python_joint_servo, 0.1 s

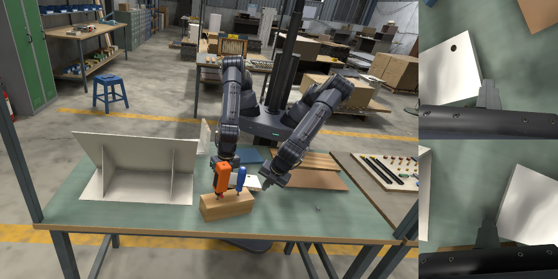R joints -13 69 -8 62 -12 54 -26, 606 -84 49, -1 4 -100, -69 72 4, 0. L joints -3 66 4 67 -10 59 6, 554 82 47, -20 -23 -95, 10 96 -25, 0. Torso joints 591. Base. Camera 1377 88 682, -83 -27 -49, -37 92 11
right.servo_j([-0.226, 1.210, -0.142, 1.075, -0.217, 0.935, -0.457])
right.gripper.move(0.000)
left.servo_j([-0.048, 1.160, 0.061, 1.173, -0.178, 1.022, 0.098])
left.gripper.move(0.000)
torso.move(0.591)
base.move(0.000, 0.000, 0.000)

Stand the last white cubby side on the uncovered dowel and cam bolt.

right.servo_j([-0.235, 1.190, -0.129, 1.055, -0.207, 0.981, -0.461])
left.servo_j([-0.054, 1.135, 0.072, 1.156, -0.167, 1.057, 0.097])
